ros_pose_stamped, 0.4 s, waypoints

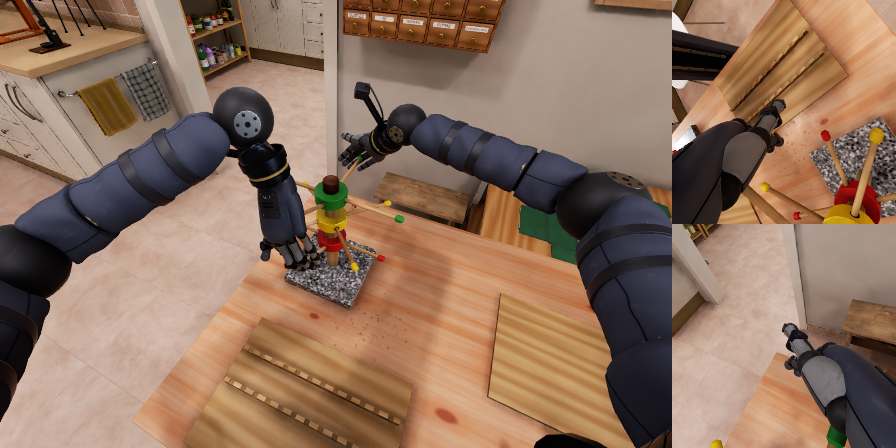R 711 -119 214, 7 70 -71, 88 -38 -29, 0, tips 56 104 75, 21 106 124, 4 107 126, -13 107 121, -32 103 103. L 483 -16 249, 35 -51 -79, 80 -27 54, 0, tips 56 -104 75, 21 -105 125, 4 -106 126, -12 -107 122, -32 -102 104. Base. Head -10 47. Camera 129 -14 640, 67 -11 -73, -17 -99 0
right_pose: {position: {x: 0.7110, y: -0.1195, z: 0.2141}, orientation: {x: -0.800, y: -0.464, z: -0.224, w: 0.309}}
right_gripper: {position: 0.0000}
right_thumb: {thumb_x: 0.0557, thumb_y: 0.1037, thumb_z: 0.0747}
right_index: {index_x: 0.0207, index_y: 0.1059, index_z: 0.1241}
right_middle: {middle_x: 0.0038, middle_y: 0.1068, middle_z: 0.1256}
right_ring: {ring_x: -0.0127, ring_y: 0.1069, ring_z: 0.1215}
right_little: {little_x: -0.0319, little_y: 0.1030, little_z: 0.1029}
left_pose: {position: {x: 0.4825, y: -0.0164, z: 0.2489}, orientation: {x: 0.798, y: 0.507, z: 0.014, w: 0.327}}
left_gripper: {position: 0.0000}
left_thumb: {thumb_x: 0.0557, thumb_y: -0.1036, thumb_z: 0.0748}
left_index: {index_x: 0.0207, index_y: -0.1047, index_z: 0.1245}
left_middle: {middle_x: 0.0040, middle_y: -0.1065, middle_z: 0.1256}
left_ring: {ring_x: -0.0124, ring_y: -0.1068, ring_z: 0.1216}
left_little: {little_x: -0.0316, little_y: -0.1021, little_z: 0.1037}
base: {forward: 0.0000, left: 0.0000, turn_left: 0.000}
head: {pan: -0.169, tilt: 0.819}

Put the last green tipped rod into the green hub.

right_pose: {position: {x: 0.7109, y: -0.1193, z: 0.2141}, orientation: {x: -0.800, y: -0.464, z: -0.224, w: 0.309}}
right_thumb: {thumb_x: 0.0558, thumb_y: 0.1037, thumb_z: 0.0747}
right_index: {index_x: 0.0207, index_y: 0.1059, index_z: 0.1242}
right_middle: {middle_x: 0.0038, middle_y: 0.1070, middle_z: 0.1258}
right_little: {little_x: -0.0323, little_y: 0.1038, little_z: 0.1023}
left_pose: {position: {x: 0.4926, y: -0.0240, z: 0.2433}, orientation: {x: 0.797, y: 0.507, z: 0.014, w: 0.327}}
left_thumb: {thumb_x: 0.0558, thumb_y: -0.1038, thumb_z: 0.0748}
left_index: {index_x: 0.0207, index_y: -0.1060, index_z: 0.1240}
left_middle: {middle_x: 0.0040, middle_y: -0.1063, middle_z: 0.1256}
left_ring: {ring_x: -0.0123, ring_y: -0.1066, ring_z: 0.1217}
left_little: {little_x: -0.0319, little_y: -0.1037, little_z: 0.1033}
